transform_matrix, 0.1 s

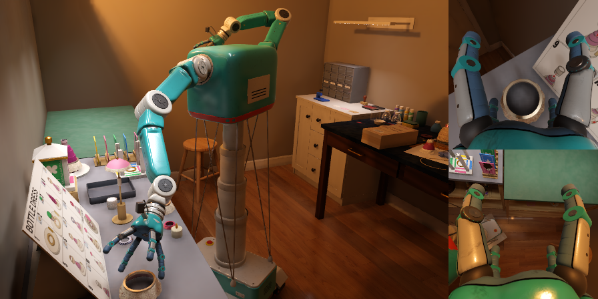R 309 -188 464, 49 48 -73, 35 -87 -34, 126, tips 0 -73 123, 72 0 123, 0 72 123, -72 0 123. L -302 899 96, -31 81 -50, 53 59 61, 126, tips 0 77 121, 77 0 121, 0 -77 121, -77 0 121. Base. Camera -896 1397 664, 53 -78 -34, -83 -56 1
right matrix: 0.800 0.350 0.486 0.309 0.092 -0.874 0.478 -0.188 0.592 -0.338 -0.731 0.464; gripper: 0.126; thumb: 0.000 -0.073 0.123; index: 0.072 0.000 0.123; middle: 0.000 0.072 0.123; ring: -0.072 0.000 0.123
left matrix: -0.787 0.532 -0.312 -0.302 0.078 0.587 0.806 0.899 0.612 0.610 -0.504 0.096; gripper: 0.126; thumb: 0.000 0.077 0.121; index: 0.077 0.000 0.121; middle: 0.000 -0.077 0.121; ring: -0.077 0.000 0.121
base: 0.000 0.000 0.000

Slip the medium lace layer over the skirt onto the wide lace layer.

right matrix: 0.801 0.350 0.487 0.309 0.091 -0.874 0.478 -0.188 0.592 -0.338 -0.731 0.464
left matrix: -0.786 0.533 -0.312 -0.304 0.078 0.586 0.806 0.904 0.613 0.610 -0.503 0.082
